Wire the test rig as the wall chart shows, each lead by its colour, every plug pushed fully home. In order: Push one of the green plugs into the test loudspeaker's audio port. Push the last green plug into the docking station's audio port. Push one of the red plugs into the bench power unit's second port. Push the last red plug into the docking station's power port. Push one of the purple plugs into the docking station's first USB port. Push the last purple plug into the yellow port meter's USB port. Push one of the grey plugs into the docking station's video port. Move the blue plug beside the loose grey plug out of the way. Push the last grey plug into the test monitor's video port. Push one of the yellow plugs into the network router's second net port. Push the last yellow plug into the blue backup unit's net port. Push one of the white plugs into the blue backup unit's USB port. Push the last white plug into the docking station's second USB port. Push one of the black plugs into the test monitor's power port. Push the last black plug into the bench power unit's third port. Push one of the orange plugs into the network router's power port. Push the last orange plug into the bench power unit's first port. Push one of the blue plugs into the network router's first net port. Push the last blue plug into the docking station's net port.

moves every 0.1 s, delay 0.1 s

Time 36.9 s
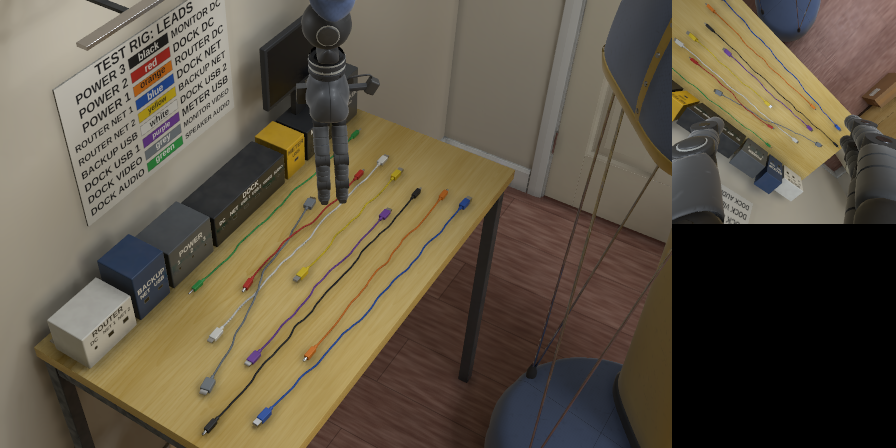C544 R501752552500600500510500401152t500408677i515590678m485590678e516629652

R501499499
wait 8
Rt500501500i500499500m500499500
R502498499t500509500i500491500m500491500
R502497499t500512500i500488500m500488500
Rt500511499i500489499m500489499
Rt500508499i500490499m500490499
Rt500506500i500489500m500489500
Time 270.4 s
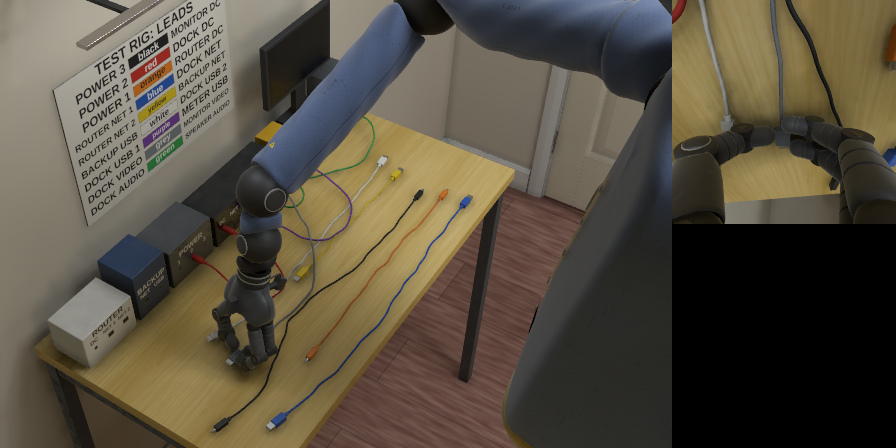C544 R460843517482597483567499426011t500478659i515506660m485518660e545697587

R500497499
R500493499m500496498
R501489498t500504499i500496498
R501486498t500505498
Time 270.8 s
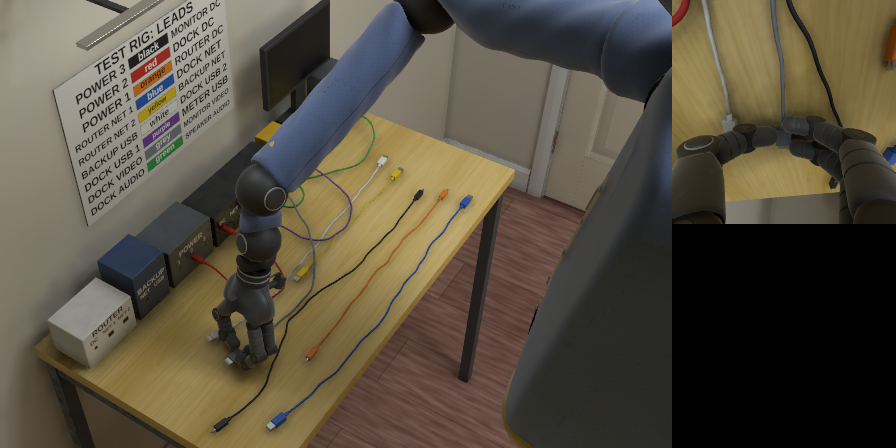C544 R460842517482597483567499426009t500481658i515508661m485517660e545696588

R500485499i500495497m500495498
R500486500t500506497i500494497
R500491499m500494498
Rt500507497i500493497
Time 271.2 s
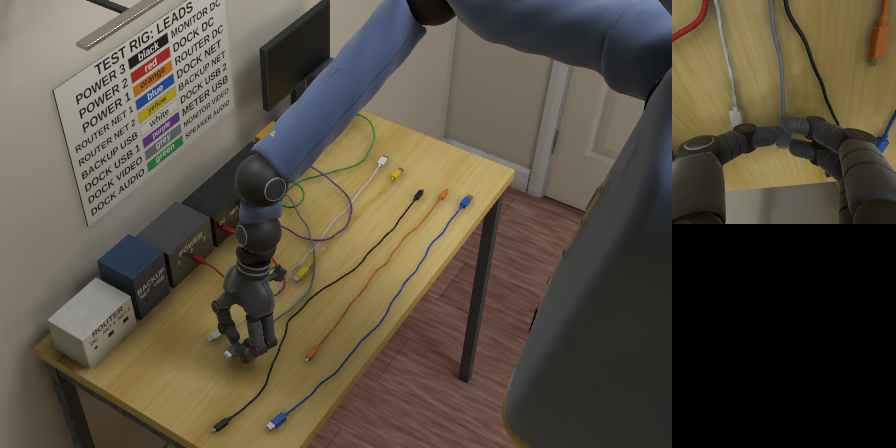C544 R460836517482597483567500426008t500481658i515507661m485517660e546693589

Ri500493496m500493497
Rt500508496
Ri500493496
hold
hold
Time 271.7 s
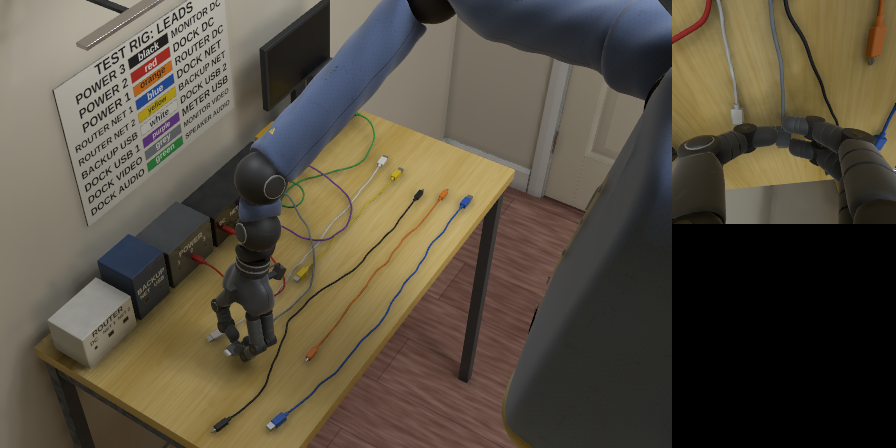C544 R460836517482597483567499426008t500481659i515507661m485517661e545692589

R500498499
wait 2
R500499498
hold
R503494506500503500500
R508485518500507500500
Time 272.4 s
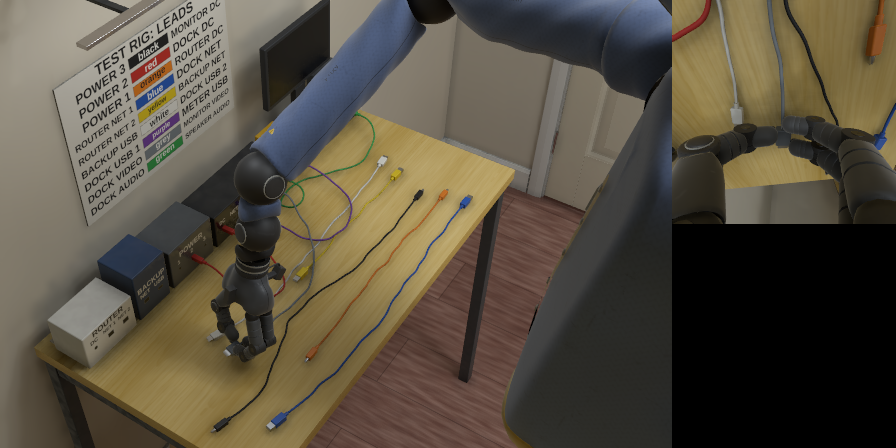C544 R460836517482597483567499425008t500481659i515507661m485517661e545692589

R514480530500510500500e525487521
R519481539500512500500e533487525
R520485543499512500500e536489525
R520489545499511500500e537492523
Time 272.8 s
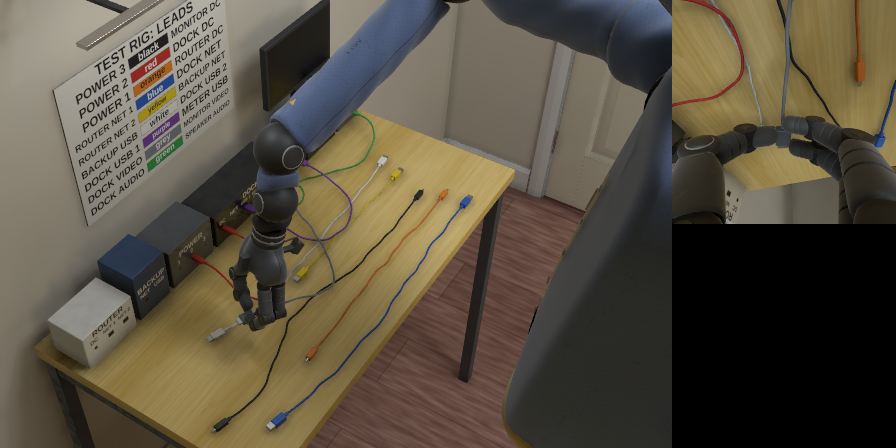C544 R466828532479597486554499416008t500481659i515507661m485517661e556687598

R520491546500511500500e536494520
R520492545500512500500e537494519
R520494545499512500500e537496517
R520495546499511500500e536496515
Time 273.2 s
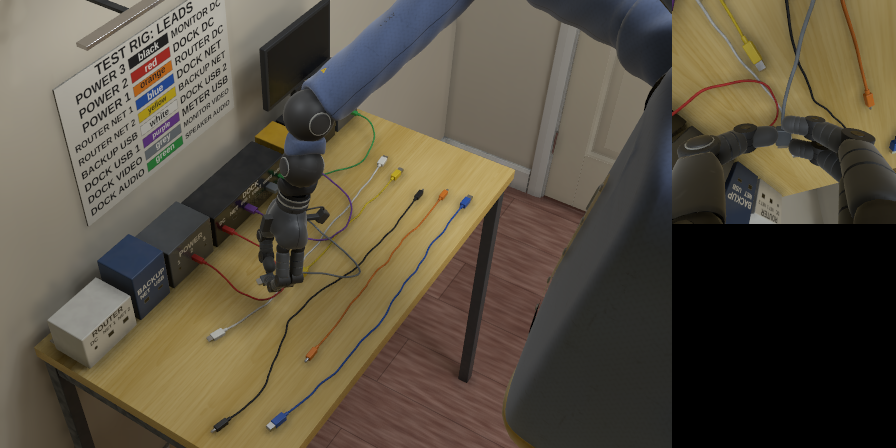C544 R475825552476597489538499407008t500481659i515507661m485517661e573683607

R520495546500511500500
R520496546500511500500
R521497546500511500500
R520497546500512500500e531497509
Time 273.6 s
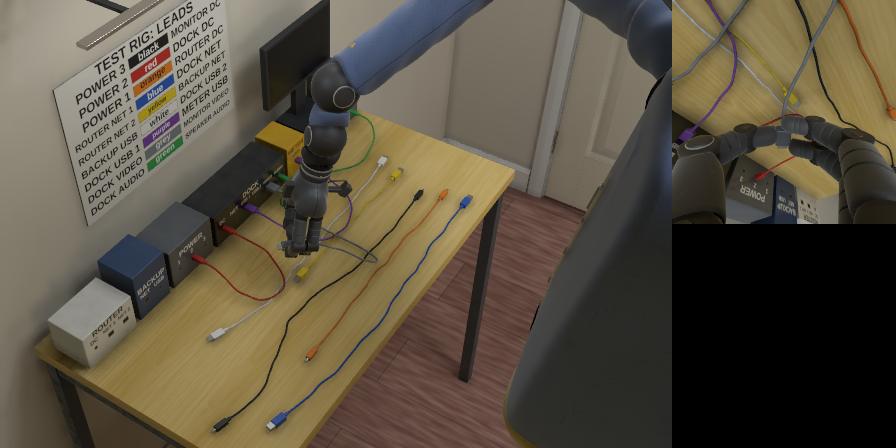C544 R485824574475596492522498402008t500482659i515507661m485517661e590682614

R520498545500512500500e530495508
R520498546500511500500
R521499546500512500500
R520499546500512500500
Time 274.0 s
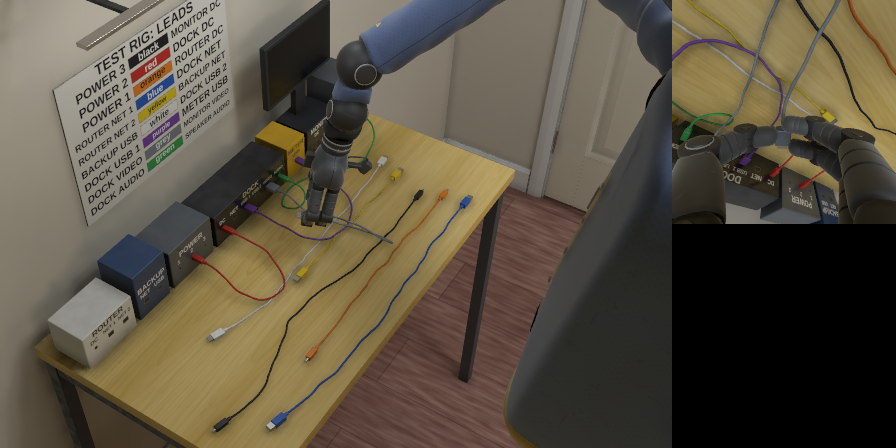C544 R494823595474596496504497400008t500482659i515507661m485517661e604680617

R519499546500511500500e521500503
R519499546500511500500e521497503
R518499547500512500500e519500502
R517500547500512500500e516503501
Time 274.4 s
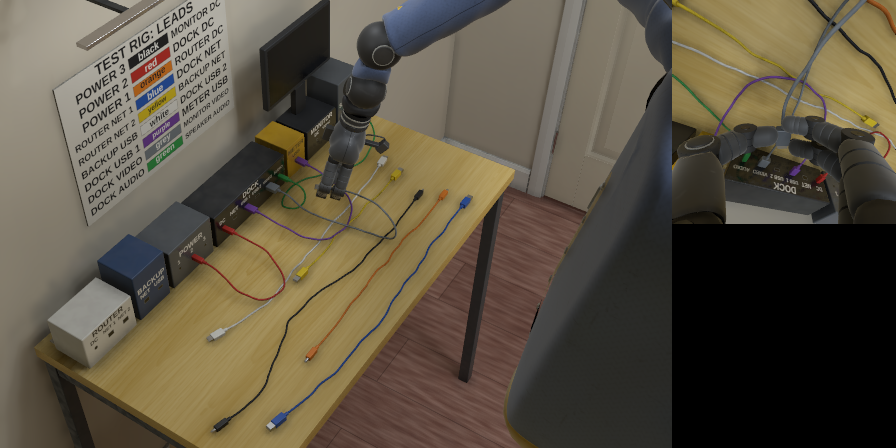C544 R503824616473596500486496401008t500481659i515507661m485517661e616679619

R516501548501511501500e512501501
R516502547501511501500
R515502548500512500500
R513503548500512500500
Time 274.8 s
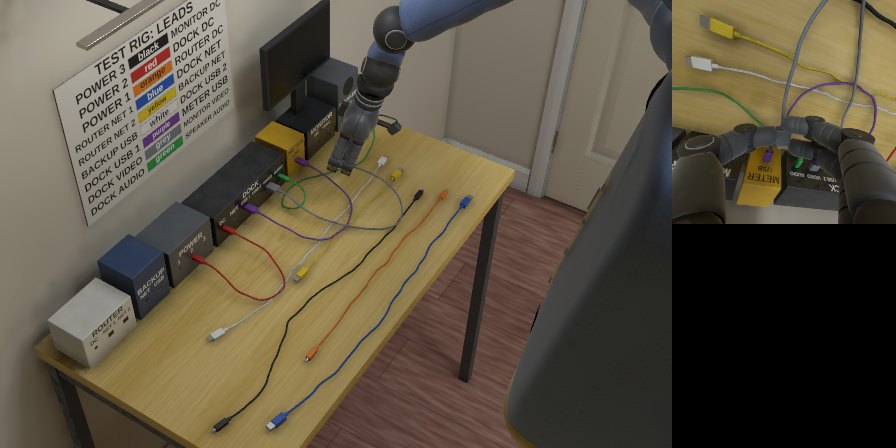C544 R510825638473596504469496405008t500481659i515507661m485517661e623679619

R509506548501512500500
R506508548501512501500e489510498
R501509543501511501500
R496511535501511500500
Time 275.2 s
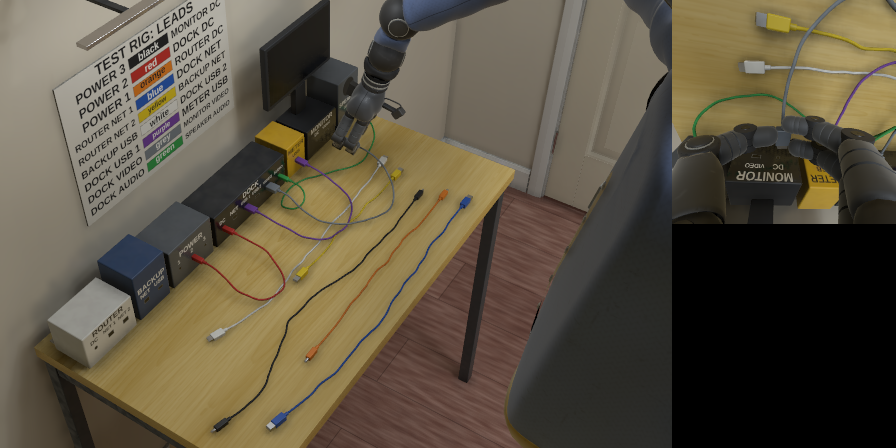C544 R514829659474596509452495413008t500481659i515507661m485517661e622682619

R492510524501509500500
R491507513
R494504505
hold
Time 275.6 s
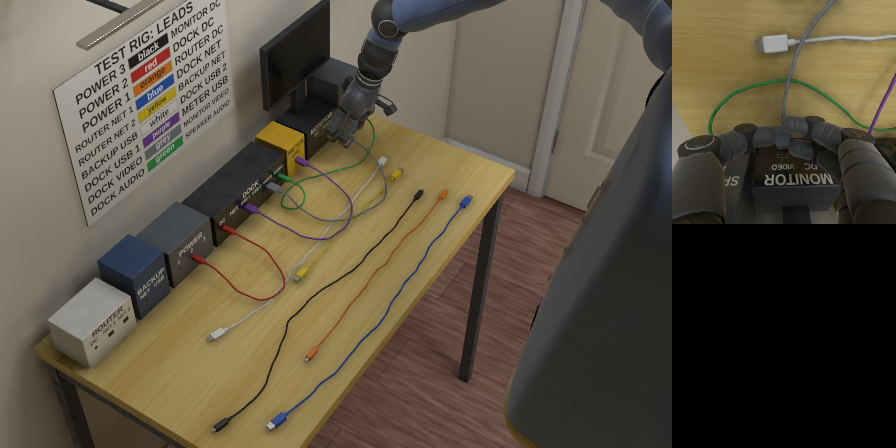C544 R511834669475596511444495418008t500481659i515507661m485517661e615687617

hold
hold
hold
R500498499500501500500
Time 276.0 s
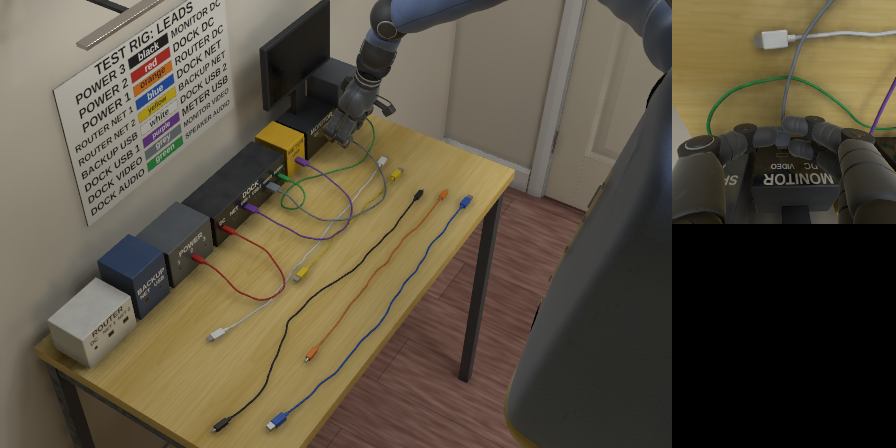C544 R511834669474596512444495418008t500481659i515507661m485517661e614688617

R499498499
R493499503500499501500
R487500506
R489500505500499500500
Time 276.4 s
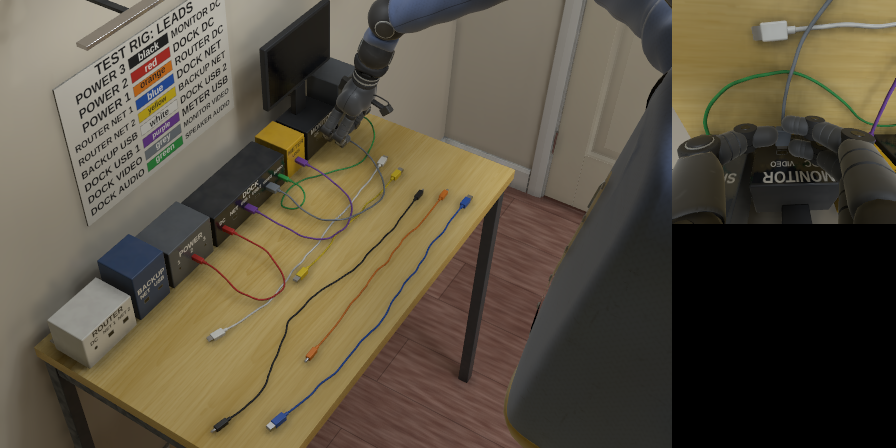C544 R509834671474596511444494417008t500481659i515507661m485517661e612688617

R493500502
R497499502500500500500
R497498501
R496497502
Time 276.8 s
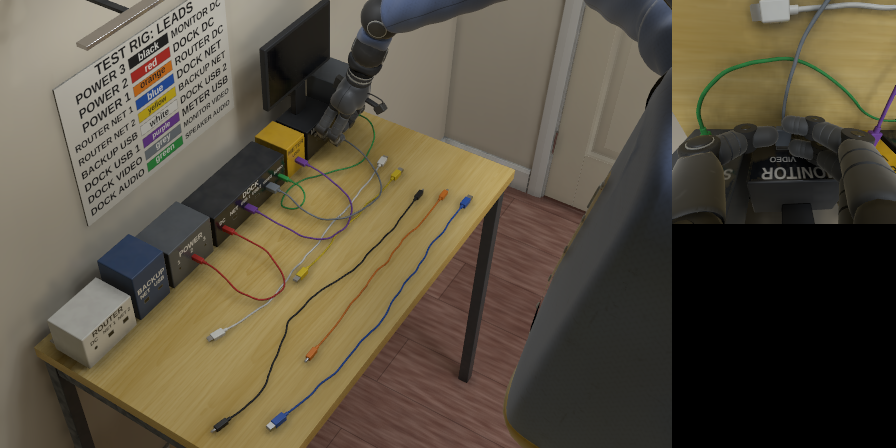C544 R506835672474596510444494417008t500482659i515507661m485517661e608690616

R495497502
hold
R496498501
hold
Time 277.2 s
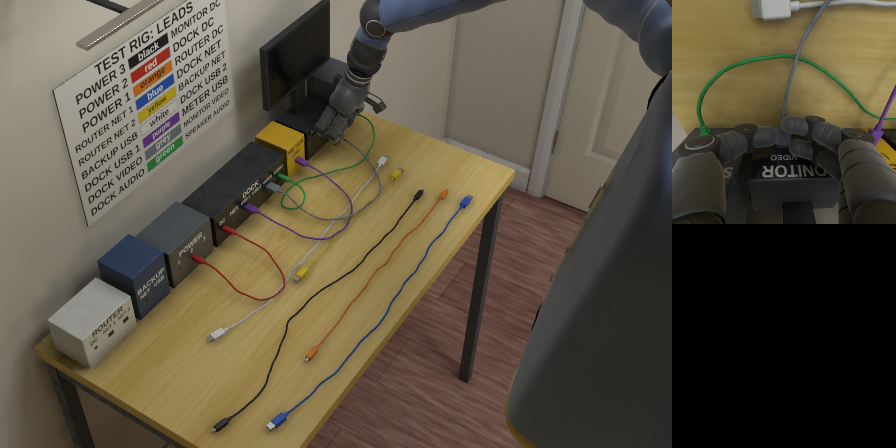C544 R506835673474596510444494417007t500482658i515507661m485517661e607690616

hold
R496497501503500505500
R495497501506500509500t500506497m500494497
R496496501507500511500t500506498i500494497
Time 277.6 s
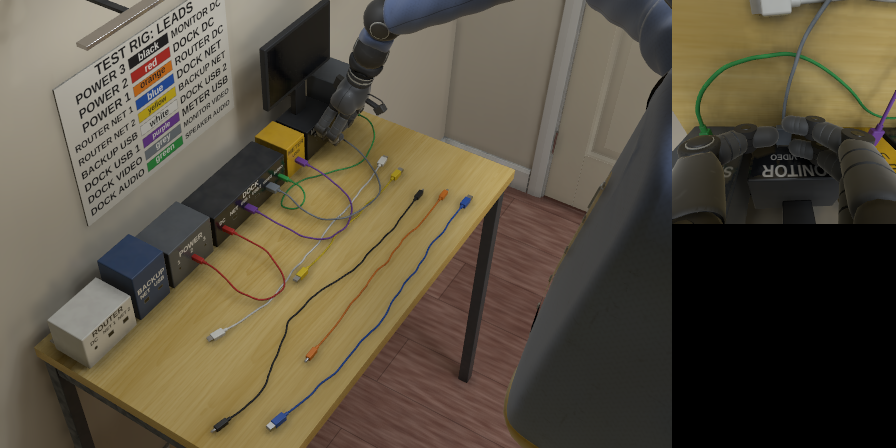C544 R506835673470595513444494417007t500482658i515507661m485517661e609690616

R495495502507500512500e521507502
R493495502507500512500t500505498e520506500
R492496502507500512500i500495498m500495498e518510499
R493497501507500512500e517512498
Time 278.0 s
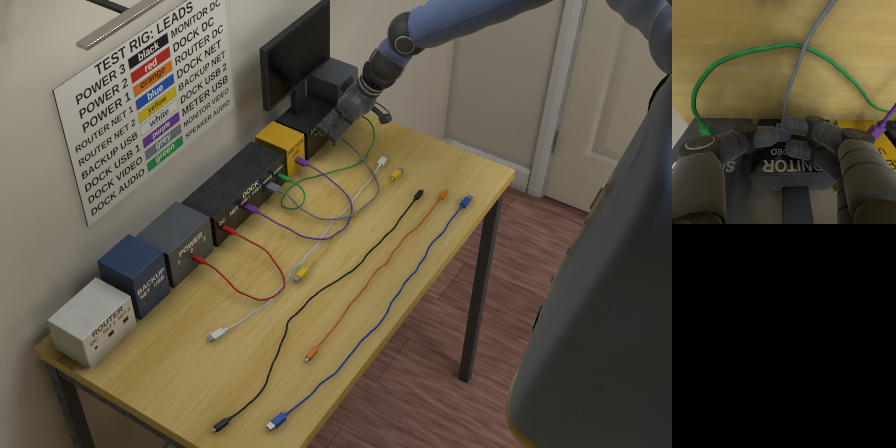C544 R505834674456587523445494416005t500482659i515506660m485512658e621692617

R493496501507500512500e514512498
R493496502504500508500
hold
R492496502
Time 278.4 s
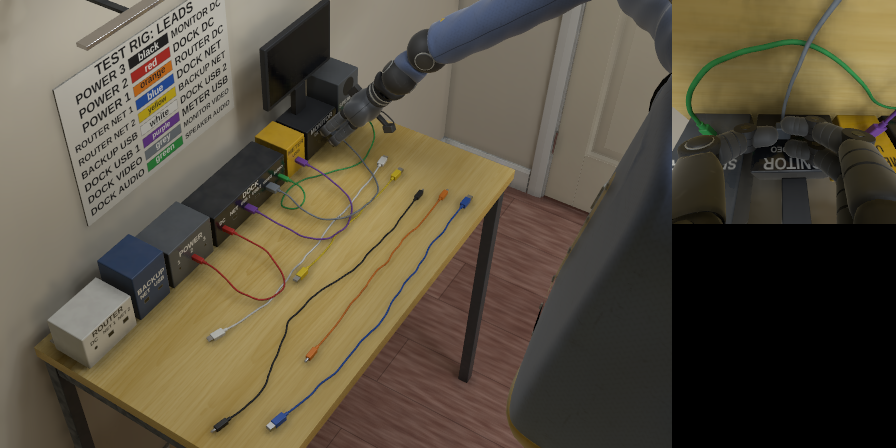C544 R505834674447580529446494416005t500481659i515506659m485512659e628694617

hold
R493496502
R497497500
R501497498t500505498i500496500
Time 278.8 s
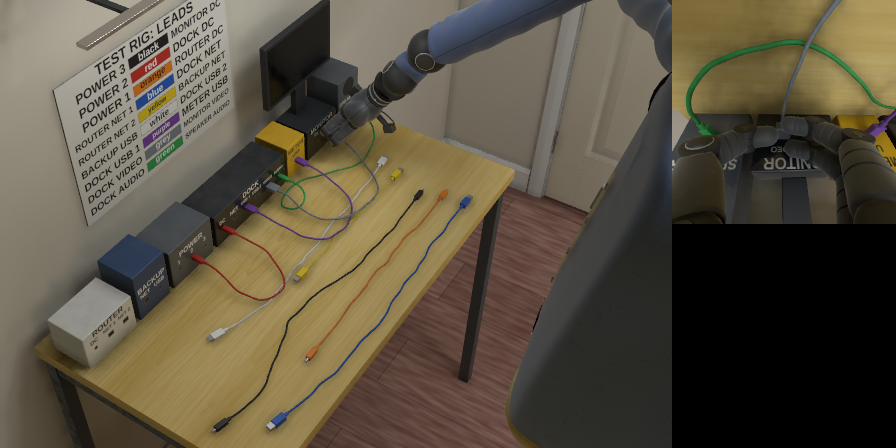C544 R505834674447579529446494416005t500481659i515506659m485512659e629694617

R503497497t500503498i500501500m500503500
R503495497t500498499i500510501m500508501
R503492497t500495499i500516500m500510501
R503488494t500494500i500515501m500508501
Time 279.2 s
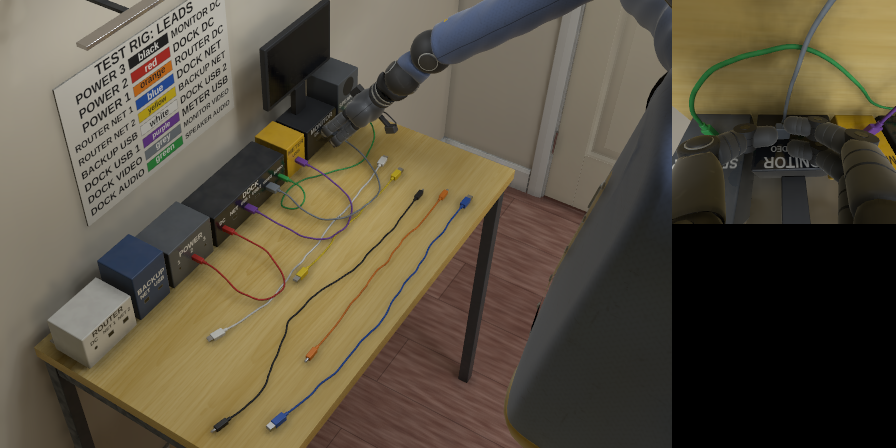C544 R505833673446579529446494416011t500481658i515511660m485517659e631694617

R503481486501500501500i500509500
R500476477502500501500t500508500i500495500m500495500
R493478468502500500500t500509500i500495500m500495500
R485484462502500500500t500507500i500495500m500495500e495497501
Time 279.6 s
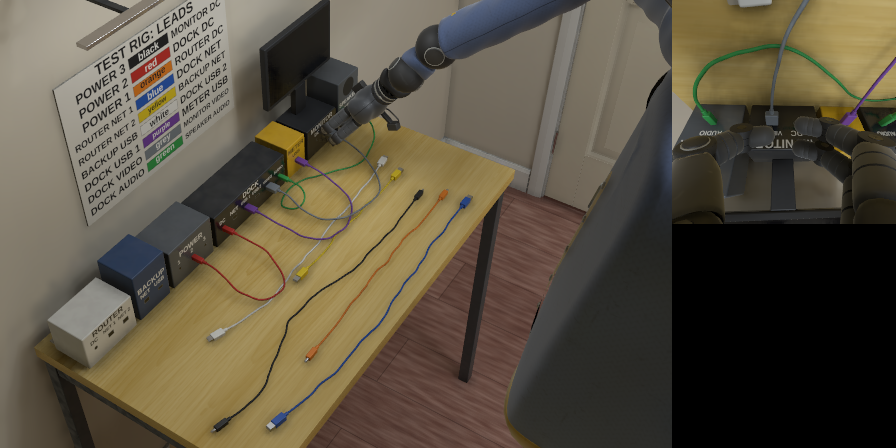C544 R506825666445578531446495416017t500480659i515519660m485520660e637690617

R478493460502501500500t500503500i500495500m500495500e487503500
R476500460502501500500t500502500i500495500m500495500e482508499
R480506466502500500500t500502500i500495500m500495500e482511498
R485508473502500501500t500503500i500495500m500495500e483510498
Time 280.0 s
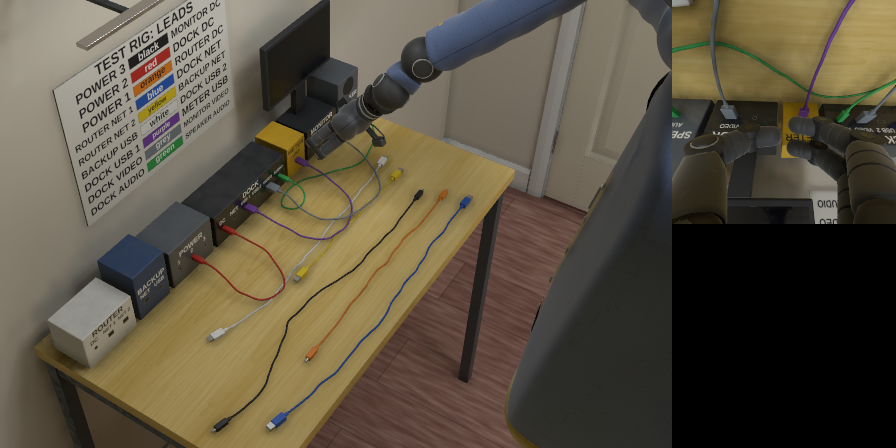C544 R496824650446577534445498416006t500485659i515513660m485514660e633690618

R491508481502500501500t500504500i500495500m500495500
R495505488t500504500i500495500m500495500
R499502494501500500500t500504500
Rt500501499i500499499m500498499
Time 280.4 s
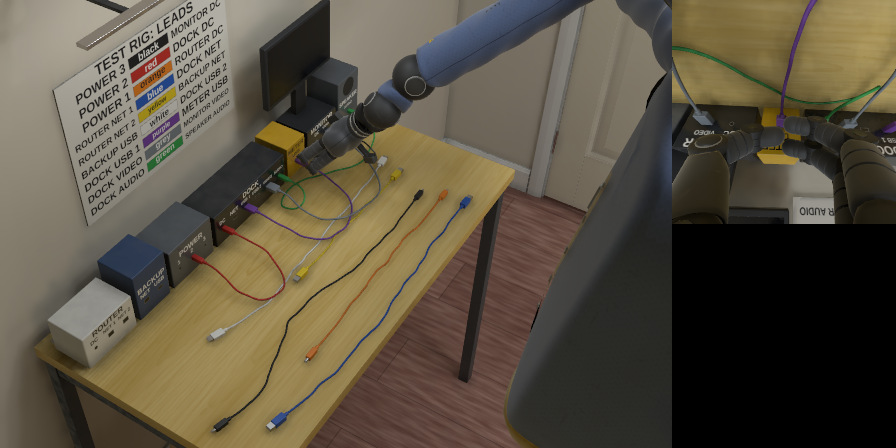C544 R492827643445576536445499416000t500490659i515508660m485508660e628693617

Rt500503498i500497499m500497499
R500498499t500503498i500497499m500497499
Ri500497499m500497499
Rt500501500i500499500m500499500
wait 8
R494507502
R488516506
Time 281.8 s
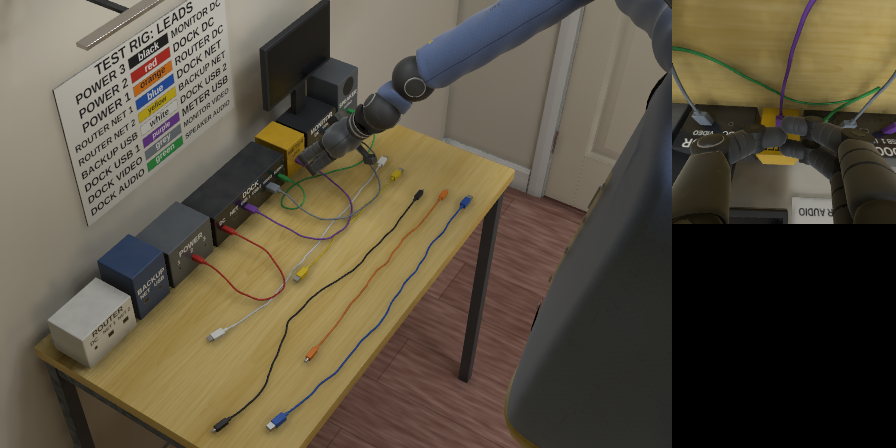C544 R492828643445576536445500416000t500492658i515506660m485506660e628694617

R488514507
R492506507
R495501505
R496498503t500501499i500498499m500499499
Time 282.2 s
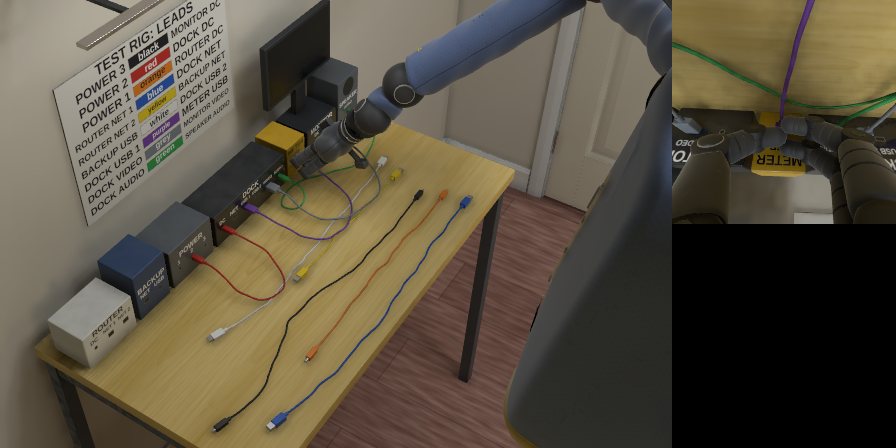C544 R488834647445576536445500416000t500492658i515506660m485506660e622698616

R496497504t500503499m500498499
R495497505
R494498505t500502499
R493498505
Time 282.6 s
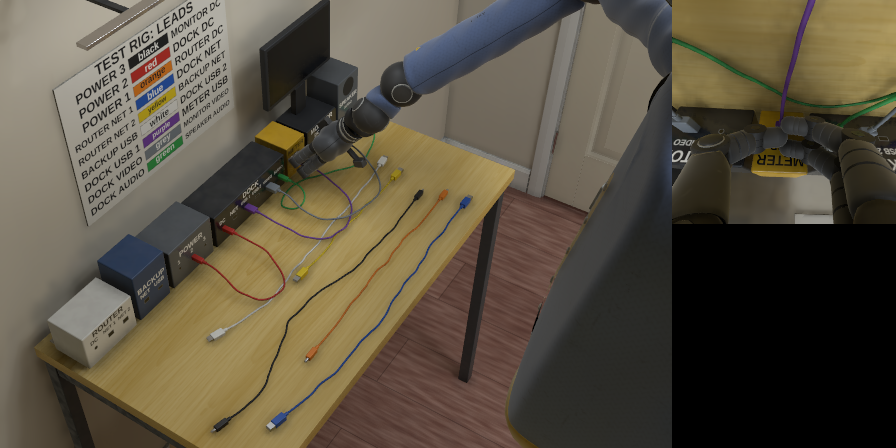C544 R487834647445576535445500416000t500493657i515506658m485505660e621698616

hold
hold
R498497501t500505498i500495499m500495497e497499500
R503496497t500507497i500493499m500494497e502498501
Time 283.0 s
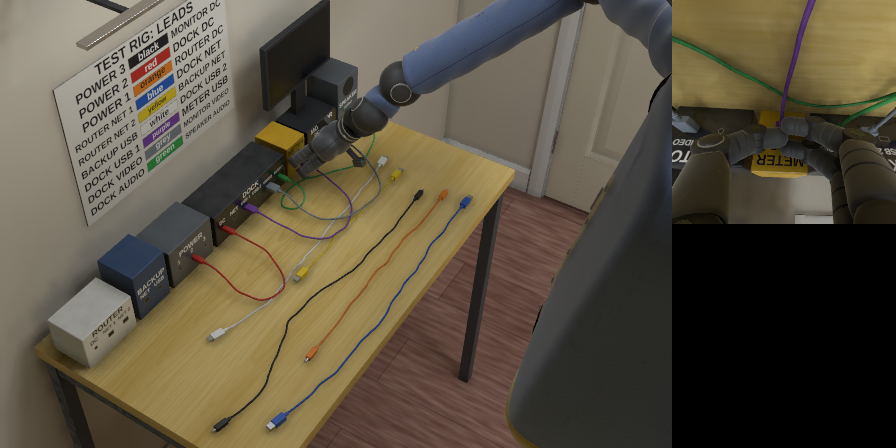C544 R487834647446576535445500416000t500493656i515506658m485505659e620698616

R506493495t500501498i500499499m500500498e507497501
R509488493500499500500t500490501i500510501m500511500e511495502
R509484486499493499500t500484503i500511500m500515501e512490503
R508484480499486497500t500484504i500516502m500516502e511488503
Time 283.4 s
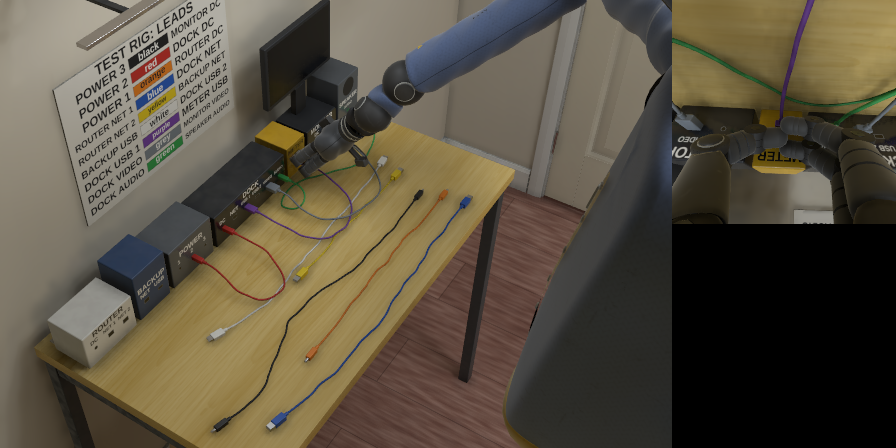C544 R488831646445576535446500416000t500491656i515506658m485507658e623696616

R506486475498483496500t500490501i500512501e506486503
R503488470498482495500
R502490468498483494500
R502492468498483494500
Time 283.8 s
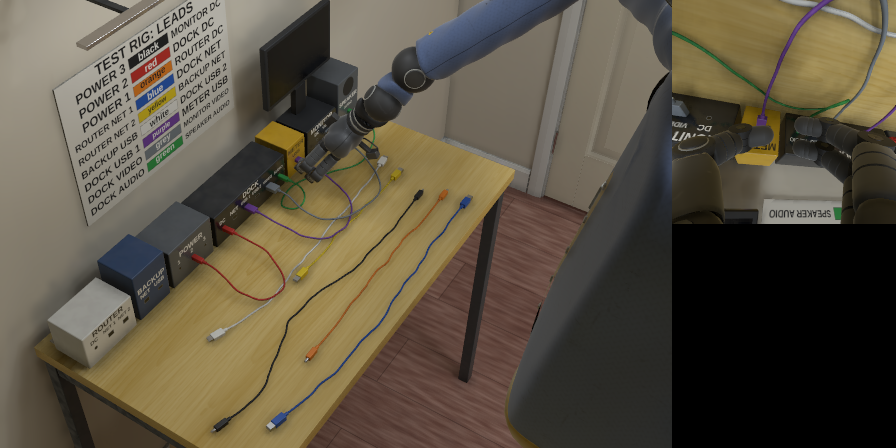C544 R491826635443579521467500406024t500476659i515522660m485522660e628689618

R502494467499482494500
R501494466499482495500
R500495466499483495500
R499496467499483494500e482493500
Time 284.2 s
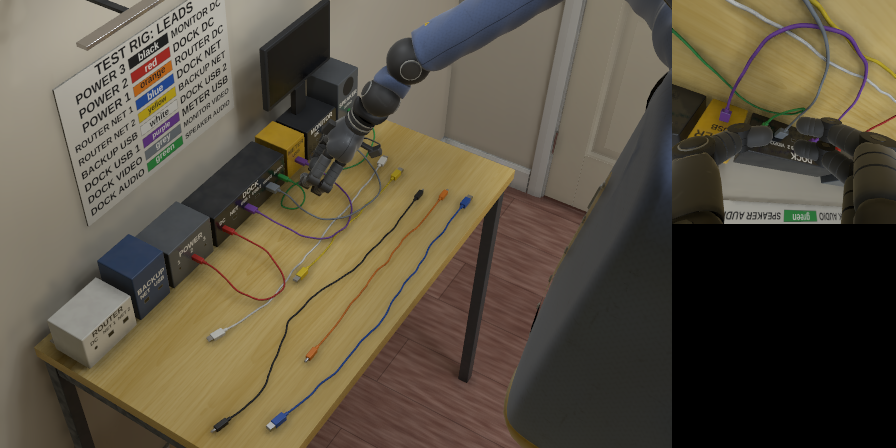C544 R492824621446584505492501400025t500475659i515523660m485523660e627685618

R498497466500482494500e478492500
R498498465501482494500e478492500
R499499466501483494500e477494499
R498499467501483494500
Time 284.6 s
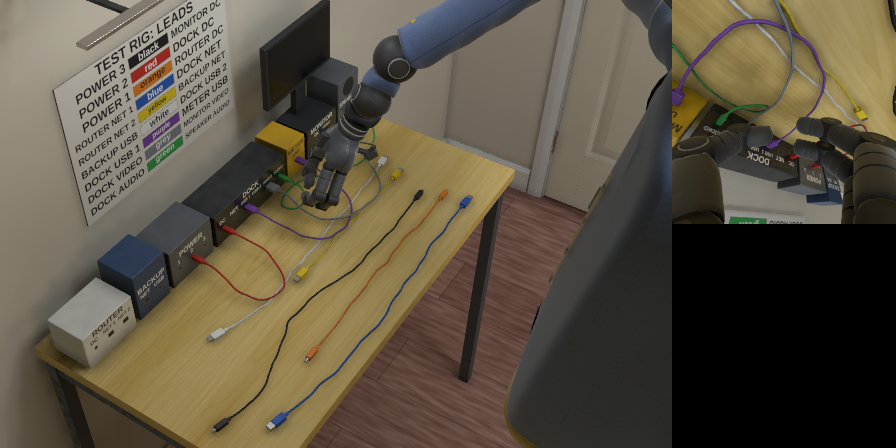C544 R491823606454588492518501402025t500475659i515523660m485523660e619682619

R498500466501483495500
R498502466502483495500
R499502466502483495500
R499504466503483495500e465496494
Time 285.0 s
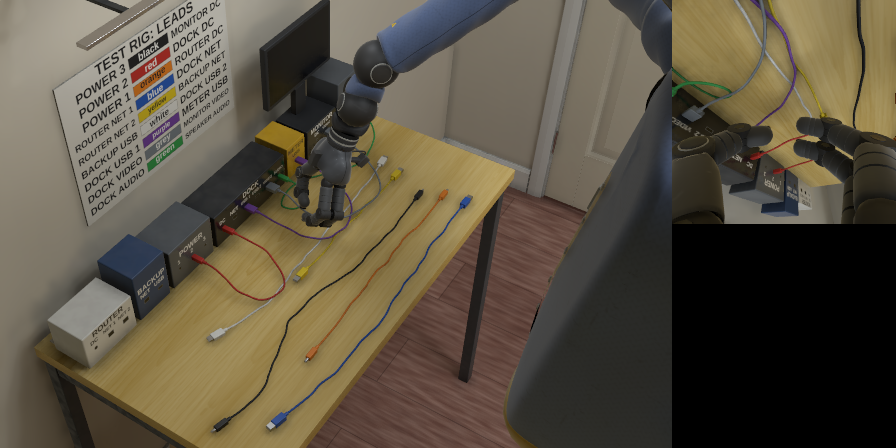C544 R490824592464592483543501410025t500475659i515523660m485523660e609680618

R499506467503483495500
R498507468503483495500
R500509473504483495500
R500509479504483496500
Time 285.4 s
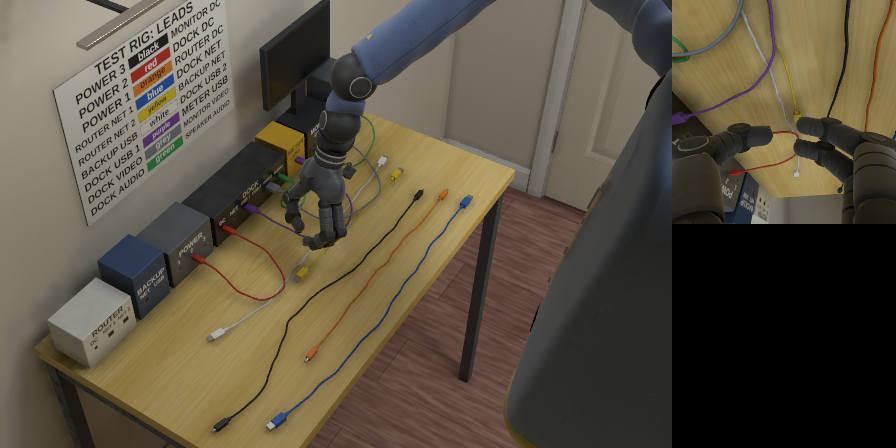C544 R490827577475595479565500424025t500475659i515523660m485523660e595678615

R500507485503486497500
R500504490502491498500
R500501495501495499500
R500499498
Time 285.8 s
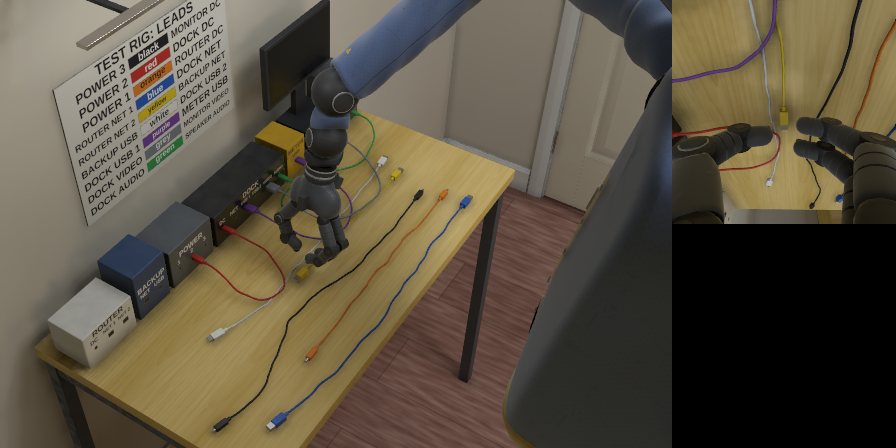C544 R490831571484597479579500439025t500475659i515523660m485523660e584678612

hold
hold
R499513499501497500500
R497526499501494500500
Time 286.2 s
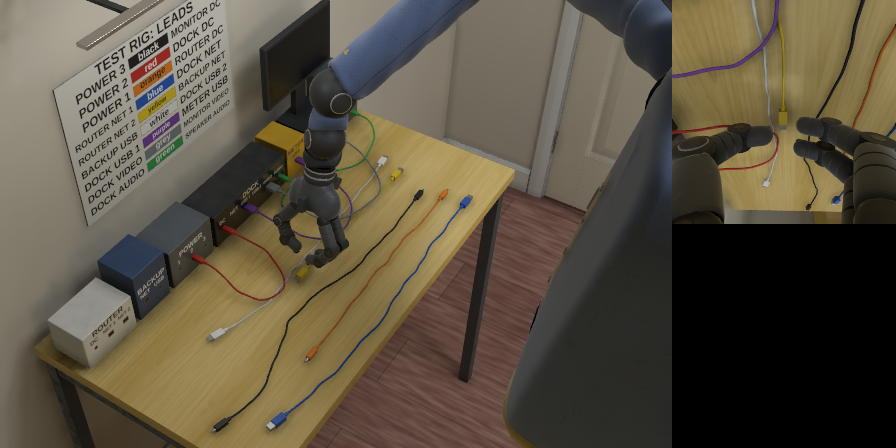C544 R489832571485597479581500441025t500475659i515523660m485523660e584678612

R498525499e493524494
R499515499e501522497
R502507499e503514499
R502502499
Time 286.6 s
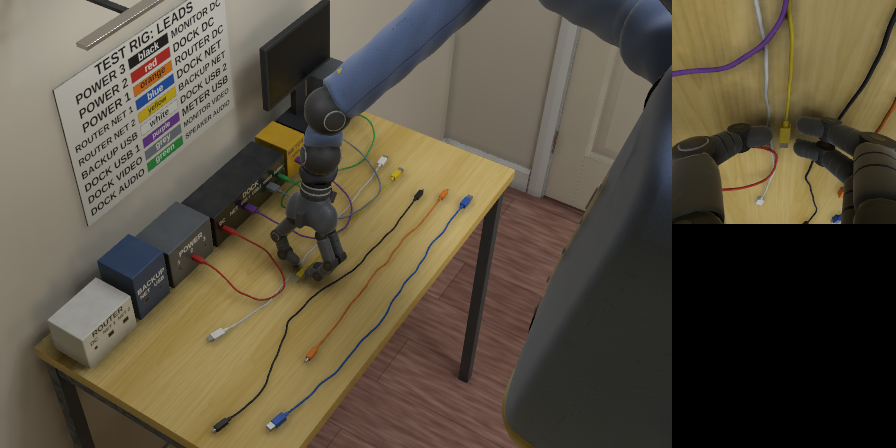C544 R489842571486597479583500445025t500475659i515523660m485523660e581686610

hold
hold
Rt500506500i500496500m500495500
Ri500495500
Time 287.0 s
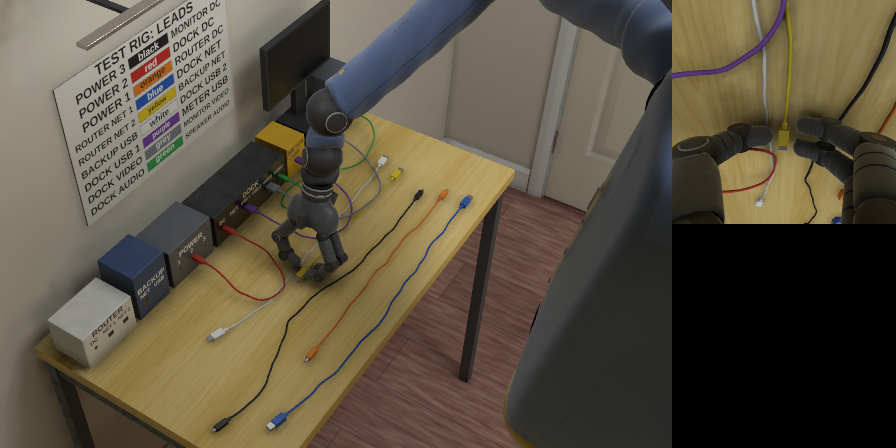C544 R489842571486597479583500445025t500475659i515523660m485523660e581687610

Rt500506500m500495500
Ri500495500m500495500
Rt500503500i500495500m500495500
Rt500503500i500495500m500495500
